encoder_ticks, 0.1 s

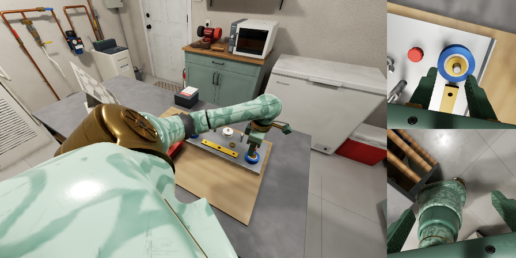R joints 79 46 -80 124 -139 117 -142, 374 -172 163, 0 0 -100, 0 -100 0, 110. L joints 42 42 -31 92 101 -132 16, 483 340 83, 1 -1 -100, -84 -54 0, 41. Torso joints 392. Base. Head 64 42. Camera 85 75 575, 32 66 -68, 90 -44 0
2946,2568,1137,3457,469,3374,430,110,2521,2523,1699,3091,3199,544,2227,41,392,0,0,2048,2775,2531

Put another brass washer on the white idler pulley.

2946,2567,1137,3456,468,3373,430,110,2495,2564,1751,3074,3208,551,2160,41,392,0,0,2048,2774,2531
